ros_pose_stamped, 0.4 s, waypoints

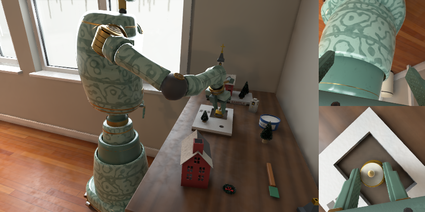R 553 -87 886, 27 27 -92, 71 -71 0, 34. L 45 292 626, -1 -58 -82, 100 0 -1, 110. Base. Camera 318 -1034 1323, -6 91 -41, 100 8 1
right_pose: {position: {x: 0.5531, y: -0.0874, z: 0.8856}, orientation: {x: -0.906, y: -0.375, z: -0.180, w: 0.077}}
right_gripper: {position: 0.0342}
left_pose: {position: {x: 0.0447, y: 0.2920, z: 0.6262}, orientation: {x: 0.675, y: 0.674, z: -0.217, w: 0.210}}
left_gripper: {position: 0.1100}
base: {forward: 0.0000, left: 0.0000, turn_left: 0.000}

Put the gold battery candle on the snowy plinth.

right_pose: {position: {x: 0.5536, y: -0.0872, z: 0.8792}, orientation: {x: -0.906, y: -0.375, z: -0.180, w: 0.077}}
right_gripper: {position: 0.0293}
base: {forward: 0.0000, left: -0.0001, turn_left: 0.000}
